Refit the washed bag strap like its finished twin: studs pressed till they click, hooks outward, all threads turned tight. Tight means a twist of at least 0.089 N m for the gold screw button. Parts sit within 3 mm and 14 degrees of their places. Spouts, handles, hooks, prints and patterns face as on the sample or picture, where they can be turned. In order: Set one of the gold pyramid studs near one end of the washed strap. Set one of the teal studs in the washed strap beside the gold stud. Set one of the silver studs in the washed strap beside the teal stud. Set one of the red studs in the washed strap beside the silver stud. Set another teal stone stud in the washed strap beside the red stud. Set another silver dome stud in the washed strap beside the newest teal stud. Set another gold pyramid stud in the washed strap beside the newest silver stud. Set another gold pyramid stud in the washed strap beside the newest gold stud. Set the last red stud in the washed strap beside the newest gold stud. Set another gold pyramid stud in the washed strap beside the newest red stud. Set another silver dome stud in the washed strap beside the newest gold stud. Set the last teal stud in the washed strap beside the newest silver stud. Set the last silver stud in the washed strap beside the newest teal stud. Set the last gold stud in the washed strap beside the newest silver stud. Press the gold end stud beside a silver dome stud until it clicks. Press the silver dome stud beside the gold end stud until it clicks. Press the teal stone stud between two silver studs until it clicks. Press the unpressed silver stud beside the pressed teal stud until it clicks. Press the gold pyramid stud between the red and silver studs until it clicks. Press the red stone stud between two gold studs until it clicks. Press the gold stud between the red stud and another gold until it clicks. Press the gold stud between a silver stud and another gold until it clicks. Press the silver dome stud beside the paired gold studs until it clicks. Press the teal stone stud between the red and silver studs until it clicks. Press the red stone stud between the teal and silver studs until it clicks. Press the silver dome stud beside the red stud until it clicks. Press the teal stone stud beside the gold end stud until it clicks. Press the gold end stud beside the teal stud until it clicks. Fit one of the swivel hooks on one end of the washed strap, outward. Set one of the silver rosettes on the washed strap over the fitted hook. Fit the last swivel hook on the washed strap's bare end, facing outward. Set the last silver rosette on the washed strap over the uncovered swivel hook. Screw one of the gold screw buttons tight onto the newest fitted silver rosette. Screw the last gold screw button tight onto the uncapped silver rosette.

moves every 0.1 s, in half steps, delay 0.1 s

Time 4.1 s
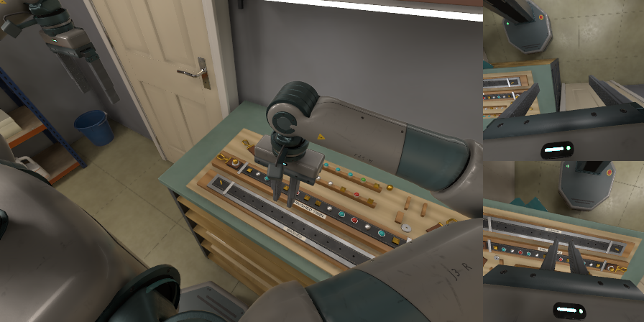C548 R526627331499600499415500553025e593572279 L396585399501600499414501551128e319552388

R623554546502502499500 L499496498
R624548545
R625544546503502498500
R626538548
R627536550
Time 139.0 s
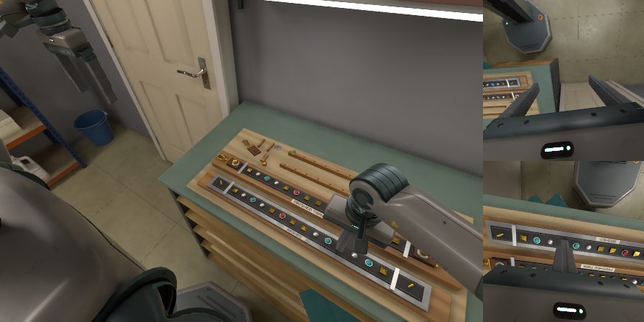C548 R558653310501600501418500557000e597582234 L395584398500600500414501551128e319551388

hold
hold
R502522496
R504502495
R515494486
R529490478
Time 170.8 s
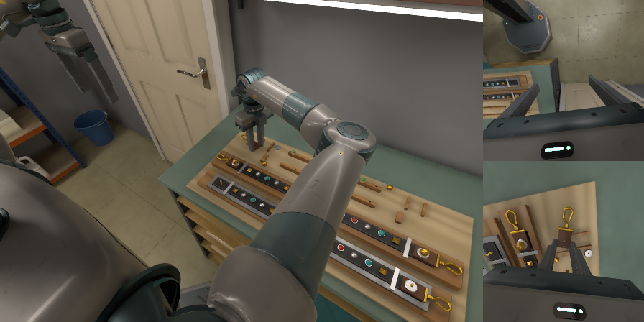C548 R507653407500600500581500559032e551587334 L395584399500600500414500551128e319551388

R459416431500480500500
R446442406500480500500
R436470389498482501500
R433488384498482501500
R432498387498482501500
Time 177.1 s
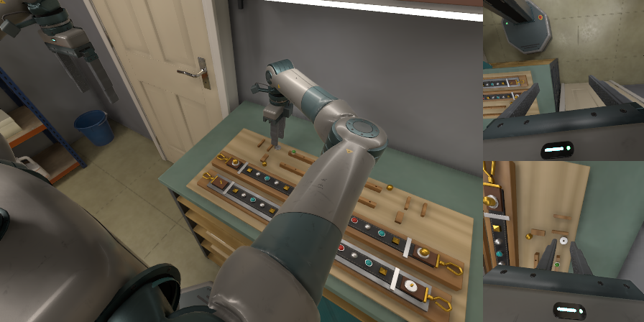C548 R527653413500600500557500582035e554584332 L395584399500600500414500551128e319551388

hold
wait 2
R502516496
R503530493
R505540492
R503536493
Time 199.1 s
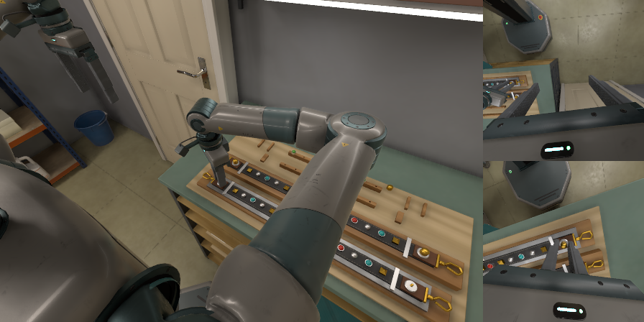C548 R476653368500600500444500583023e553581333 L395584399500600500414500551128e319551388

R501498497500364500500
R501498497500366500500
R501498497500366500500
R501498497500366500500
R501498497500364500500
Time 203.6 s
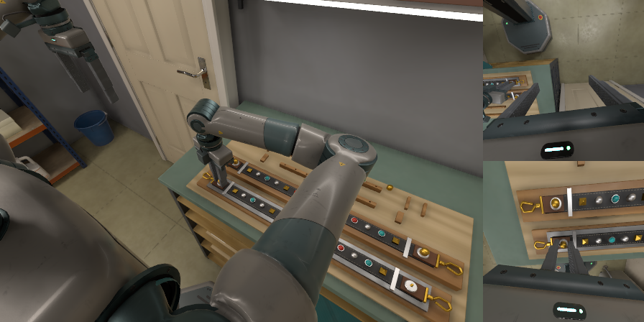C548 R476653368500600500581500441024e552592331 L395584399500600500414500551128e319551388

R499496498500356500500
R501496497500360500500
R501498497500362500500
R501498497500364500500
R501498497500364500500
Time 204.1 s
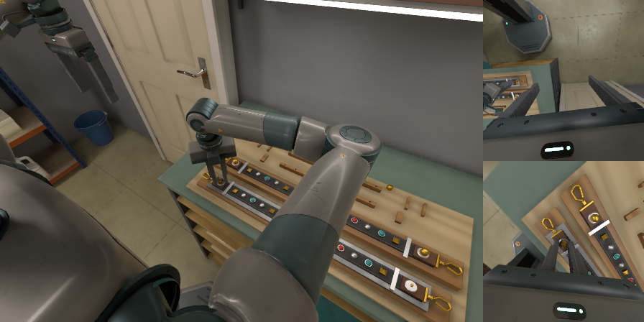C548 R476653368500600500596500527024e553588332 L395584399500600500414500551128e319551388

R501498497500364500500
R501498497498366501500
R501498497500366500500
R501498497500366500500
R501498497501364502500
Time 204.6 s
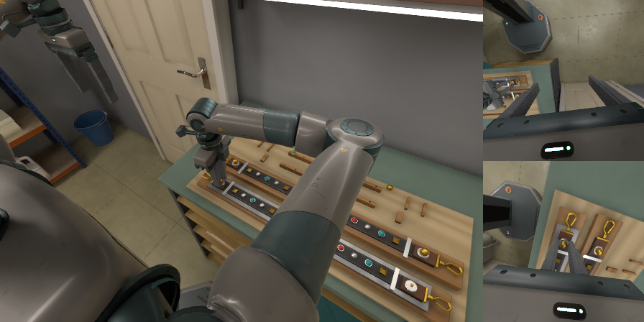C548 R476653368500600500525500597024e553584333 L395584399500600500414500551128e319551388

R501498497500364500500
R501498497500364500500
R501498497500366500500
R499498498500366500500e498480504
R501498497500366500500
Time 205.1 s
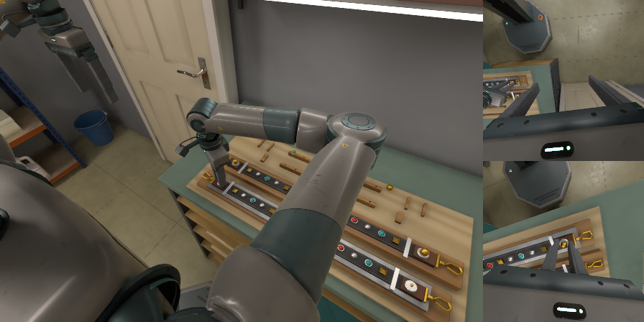C548 R476653368500600500443500582024e553581333 L395584399500600500414500551128e319551388

R501498497500364500500
R501500497500364500500
R501498497500364500500
R501498497500366500500
R501498497500366500500
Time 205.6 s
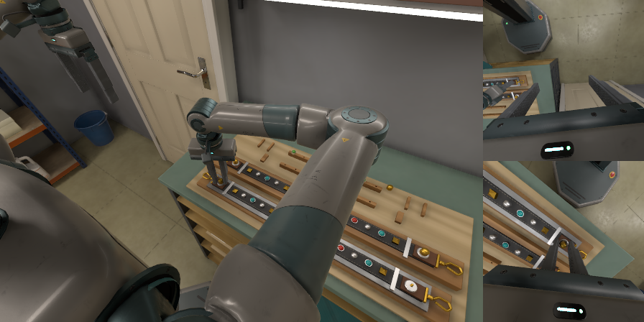C548 R476653368500600500400500492024e553577333 L395584399500600500414500551128e319551388

R501498497500366500500
R501498497500380500500
R501498497500452500500
R501498497500538500477
R501498497502606499500
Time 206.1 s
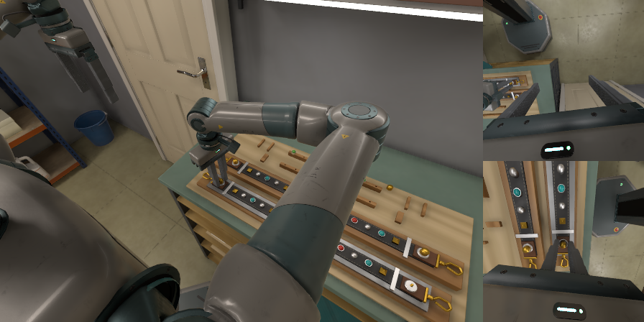C548 R476653368500600500431500428024e553576333 L395584399500600500414500551128e319551388

R501498497502636499500
R501498497500646500500e500508500
R501498497500648500500 Le499496498
R501498497500648500500
R501498497500648500500
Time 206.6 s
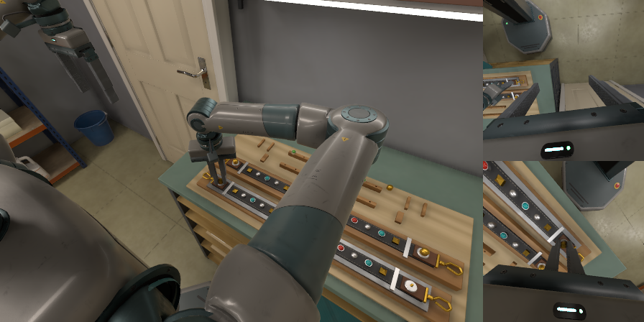C548 R476653368500600500400500505016e553578333 L395584399500600500414500551128e319551388

R501498497500648500500
R501498497500648500500
R501500497500648500500
R501500497500650500500
R501500497500650500500
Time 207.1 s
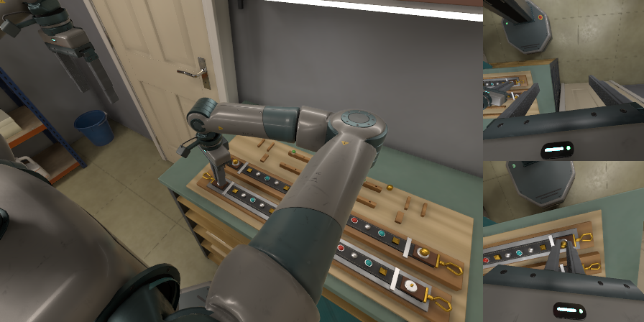C548 R476653368500600500463500593016e553581333 L395584399500600500414500551128e319550387

R501502497500650500500
R502502496500648500500
R502502496500648500500
R502504496500648500500
R502504496500648500500
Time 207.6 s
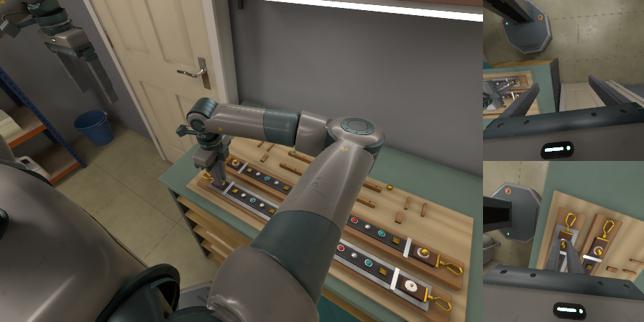C548 R476653368500600500553500585016e553585332 L395584399500600500414500551128e319550387

R502504496500648500500
R501504495500648500500
R500504496500650500500
R500504496500650500500
R500504496500648500500
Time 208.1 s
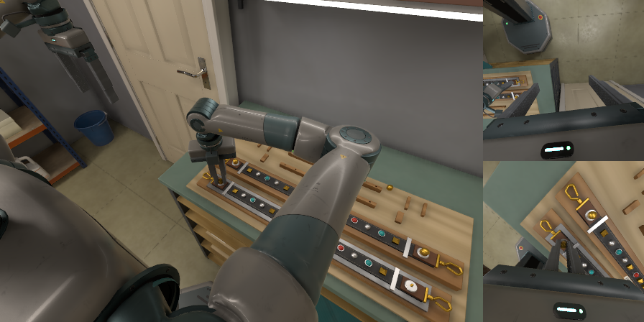C548 R476653368500600500600500497016e553590332 L395584399500600500414500551128e319550387

R500504496500648500500
R500504496500648500500
R500504496500642500500
R500504496500602500500
R500504496500558500500
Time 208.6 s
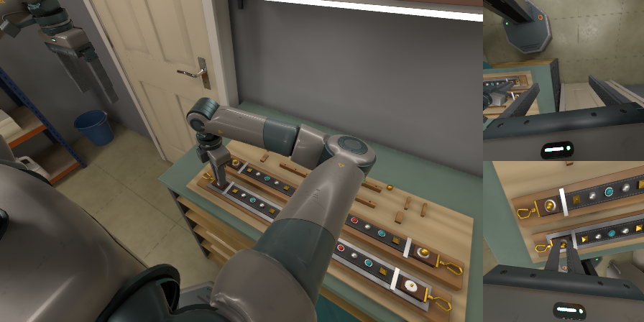C548 R476653368500600500540500408016e551596331 L395584399500600500414500551128e319550387

hold
hold
hold
hold
R500502496500452500510
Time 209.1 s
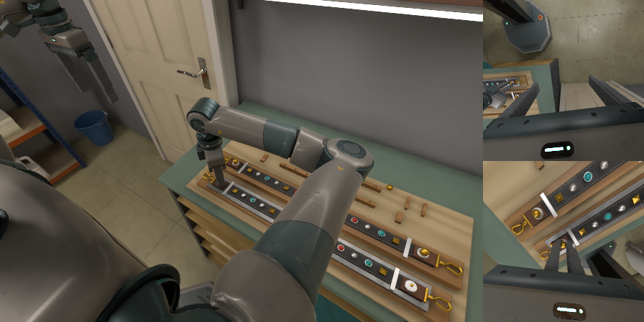C548 R476653368500600500524500403016e551597331 L395584399500600500414500551128e319550387

R500502496501406502508e504478502
R500500496501368502500
R501496497501356502500
R501494497500352500500
R501494497500352500500
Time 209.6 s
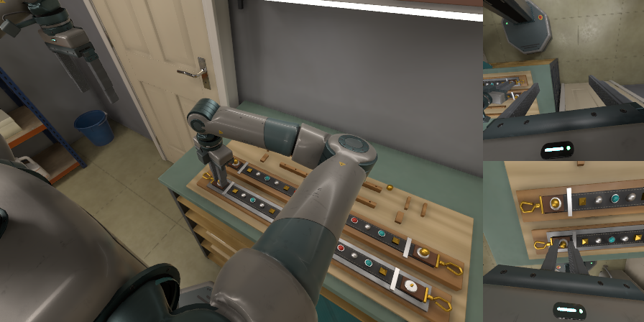C548 R476653368500600500574500433024e552593331 L395584399500600500414500551128e318550387

R499496498500356500500
R501496497501360502500
R501498497501362502500
R501498497501364502500
R501498497500364500500
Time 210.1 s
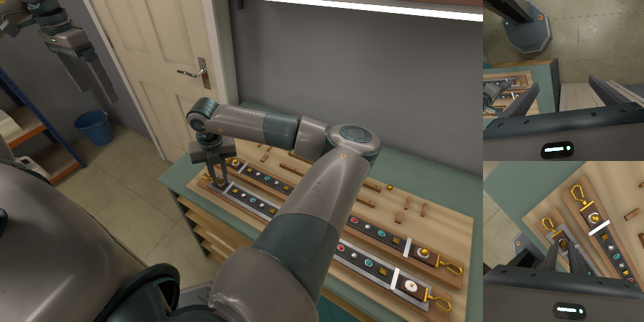C548 R476653368500600500596500527024e553588332 L395584399500600500414500551128e318550387

R501498497500366500500
R499498498500366500500
R501498497500366500500
R501498497500364500500
R501498497500364500500
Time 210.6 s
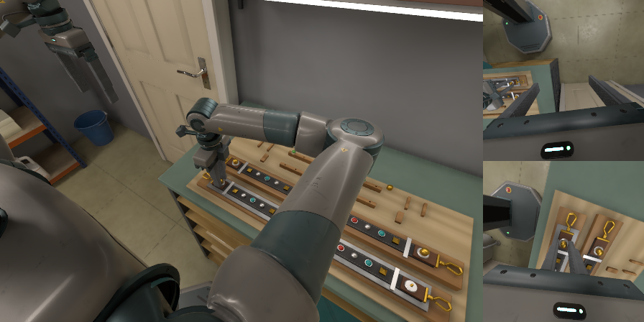C548 R476653368500600500534500594024e553584333 L395584399500600500414500551128e318550387

R501498497500364500500
R501498497500366500500
R501498497500366500500
R501498497500366500500
R501498497500364500500
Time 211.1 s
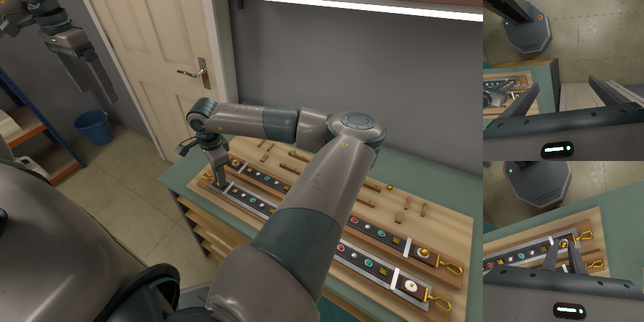C548 R476653368500600500443500582024e553581333 L395584399500600500414500551128e318550387

R501498497500364500500
R501498497500364500500
R501498497500366500500
R501498497500366500500
R501498497500366500500
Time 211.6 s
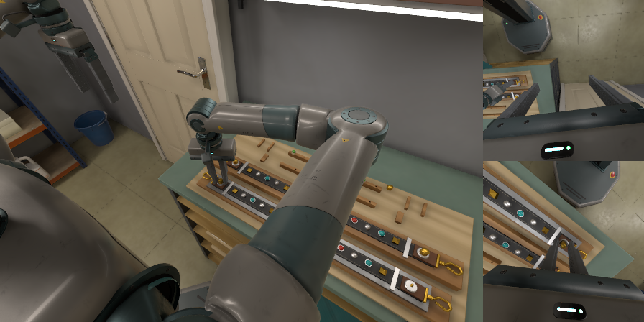C548 R476653368500600500400500493024e553578333 L395584399500600500414500551128e318550387

R501500497500364500500
R501500497500378500500
R501498497500452500500e495492503
R501498497500538500476 Le504502502
R501498497500606500500
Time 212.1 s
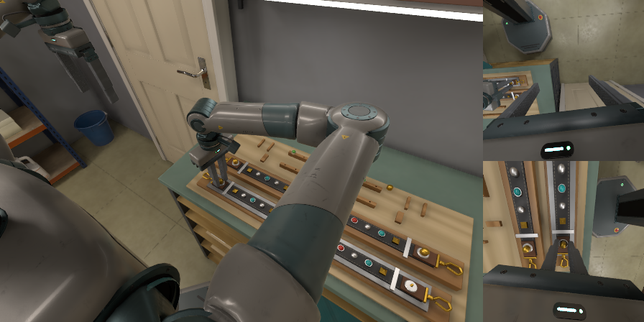C548 R476653368500600500430500429024e553576333 L395584399500600500414500551128e318550387

R501500497500636500500e502510499
R501500497500646500500
R501500497500650500500
R501500497500650500500
R501500497500650500500
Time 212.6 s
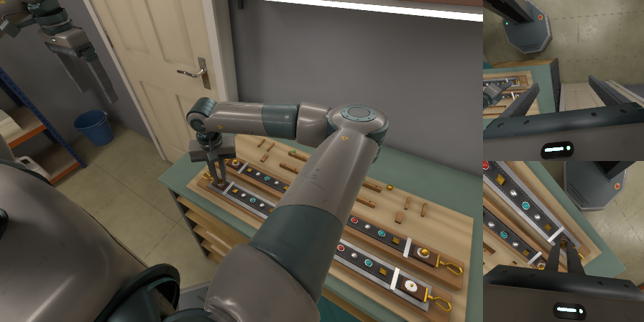C548 R476652368500600500400500504016e553577333 L395584399500600500414500551128e319550387

R501500497500648500500
R501500497500648500500
R501500497500648500500
R501500497500648500500
R501502497500648500500
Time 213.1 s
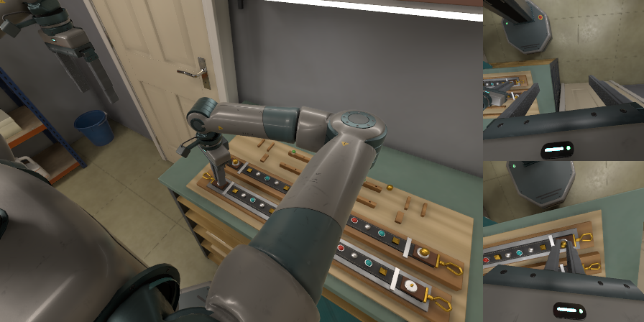C548 R476653368500600500453500588016e553581333 L395584399500600500414500551128e319550387

R501502497500648500500
R501502497500650500500
R502504496500650500500
R502504496500650500500
R502504496500648500500
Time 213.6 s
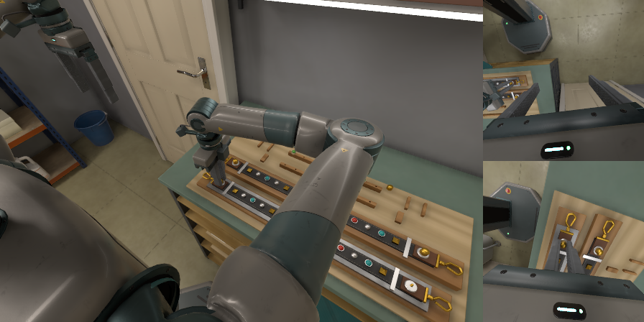C548 R476653368500600500553500585016e553585332 L395584399500600500414500551128e319550387

R502506496500648500500e495524499
R501506497500648500500
R500504496500648500500
R500504496500648500500
R500504496500648500500
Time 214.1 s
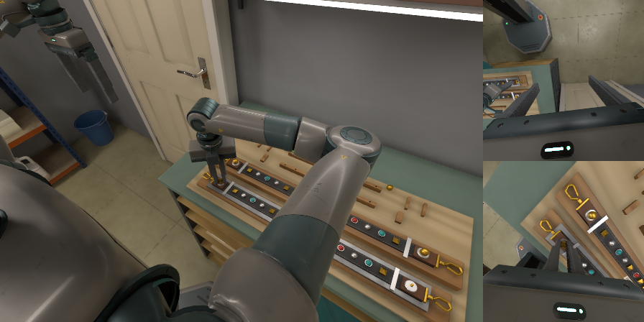C548 R476653368500600500600500497016e553590332 L395584399500600500414500551128e319550387

R500504496500648500500
R500504496500650500500
R500504496500642500500
R500504496500602500500
R500504496500558500500
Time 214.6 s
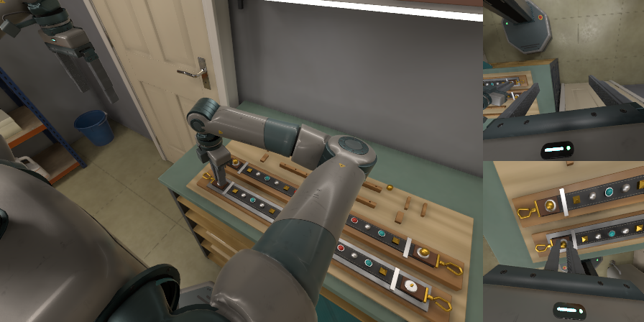C548 R476653368500600500541500409016e552596331 L395584399500600500414500551128e319550387

hold
hold
hold
hold
R500504496498454501510
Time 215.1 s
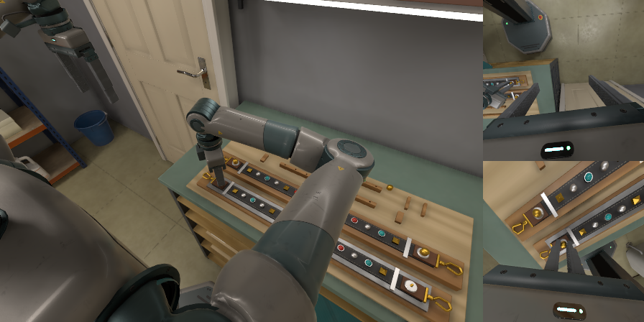C548 R476653368500600500525500403016e551597331 L395584399500600500414500551128e319550387

R500502496498406501507
R500502496500368500500e508466505
R502496499500356500500
R501494497500352500500
R501494497500352500500
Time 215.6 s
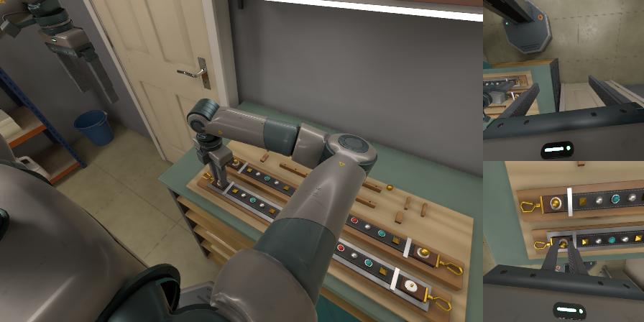C548 R476653368500600500575500434023e552593331 L395584399500600500414500551128e319551387

R501494497501356502500
R501496497501360502500
R501498497500364500500
R501498497500364500500
R499498498500364500500
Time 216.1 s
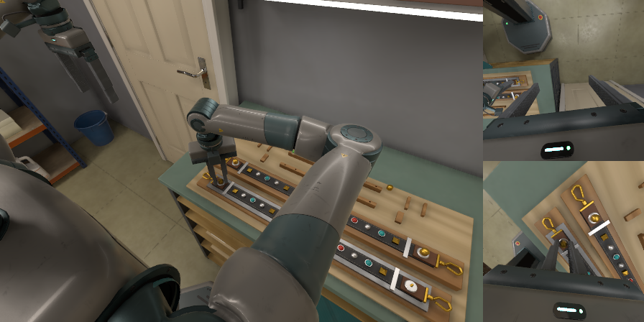C548 R476653367500600500593500537023e553587332 L395584399500600500414500551128e319551387

R499498498500366500500
R501498497500366500500
R501498497500366500500
R501498497500364500500
R501498497500364500500
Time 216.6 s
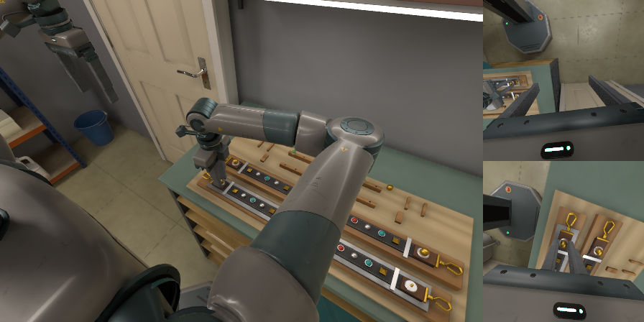C548 R476653368500600500534500594023e553584333 L395584399500600500414500551128e319551387

R501498497500364500500
R501498497500366500500
R501498497500366500500
R501498497500366500500
R501498497500364500500
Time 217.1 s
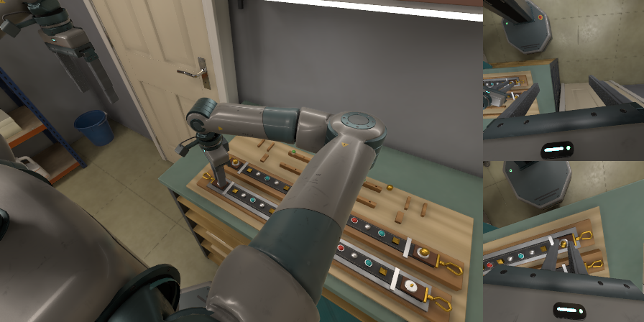C548 R476653368500600500443500582023e553581333 L395584399500600500414500551128e319551387

R501498497500364500500
R501498497500364500500
R501498497500366500500
R501498497500366500500
R501500497500366500500
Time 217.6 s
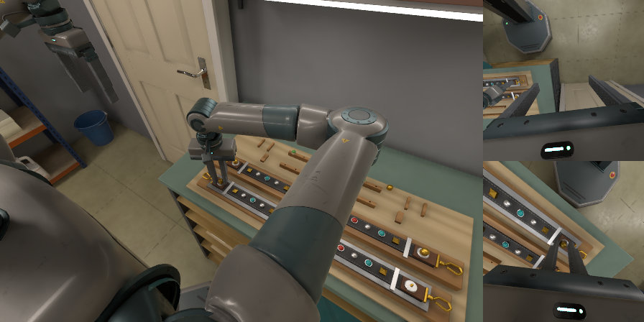C548 R476652368500600500400500492023e553578333 L395584399500600500414500551128e319551387

R501500497500364500500
R501498497500378500500e497486502
R501498497500452500500 Le501500502
R501498497500538500477e497500502
R501500497500606500500
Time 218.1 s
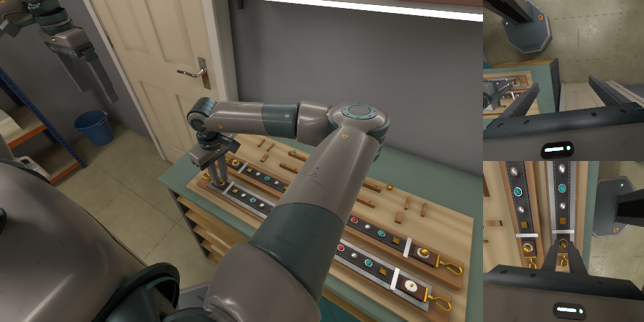C548 R476652368500600500432500427023e553576333 L395584399500600500414500551128e318550387

R501498497500636500500
R501498497500648500500
R501498497500650500500
R501498497500652500500
R501498497500652500500
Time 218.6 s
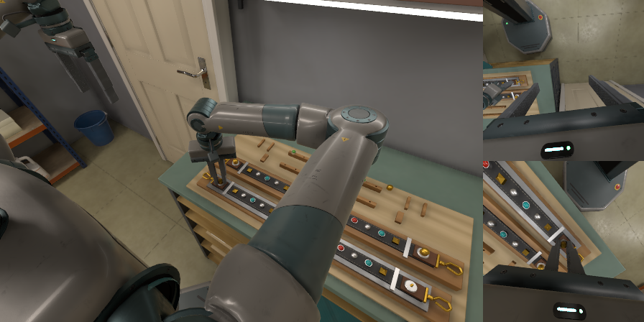C548 R476653368500600500401500513017e553579333 L395584399500600500414500551128e319550387

R501498497500652500500
R502498499500652500500e499514498
R501498497500650500500
R501500497500652500500
R501500497500652500500
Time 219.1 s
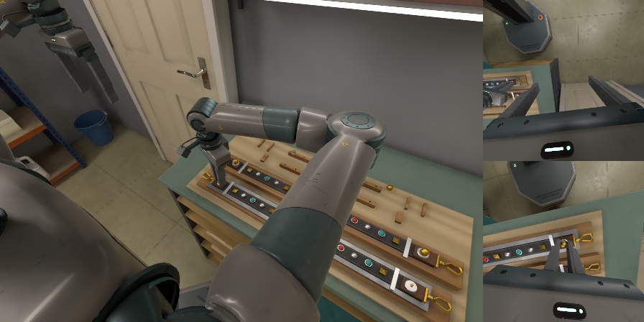C548 R476653368500600500452500588017e553581333 L395584399500600500414500551128e318550387

R501502497500650500500
R501502497500652500500
R502502496500652500500e497518499
R501504497500652500500
R501504497500650500500
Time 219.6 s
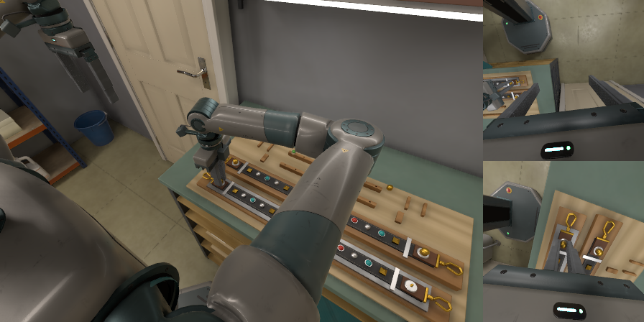C548 R476653368500600500552500585016e553585332 L395584399500600500414500551128e318550387

R501504497500652500500
R501504497499652498500
R501502497500652500500
R501502497500650500500
R501502497500652500500
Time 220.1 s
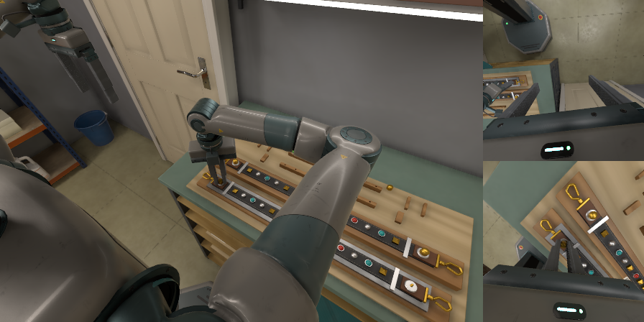C548 R476653368500600500600500499017e553589332 L395584399500600500414500551128e319550387

R501502497500652500500
R501502497500650500500
R501502497500642500500
R501502497500606500500
hold
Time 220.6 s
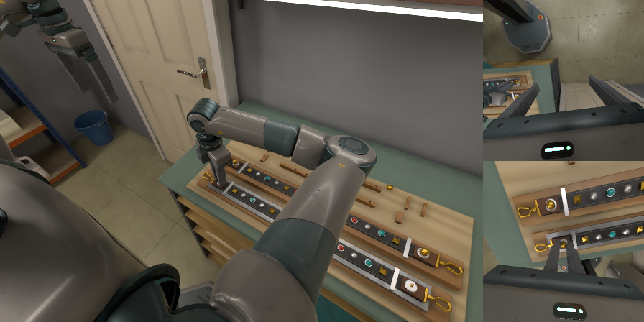C548 R476653368500600500550500413017e552595331 L395584399500600500414500551128e319550387

hold
R501500497500508500500
hold
hold
hold
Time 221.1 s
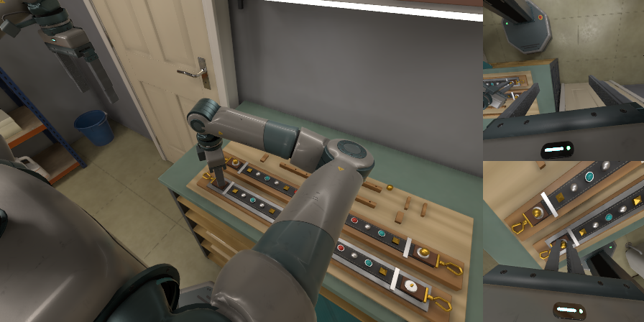C548 R476653368500600500526500403016e552597331 L395584399500600500414500551128e319550387

R501502497500536500500
R501504497500568500500
R500504496500568500500
hold
hold
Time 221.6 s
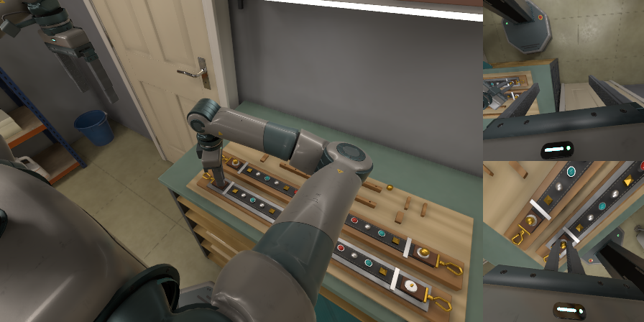C548 R476653368500600500496500400016e551599330 L395584399500600500414500551128e319550387

hold
hold
hold
R501498497500504500510
R501494497500496500509
R501494497500458500500
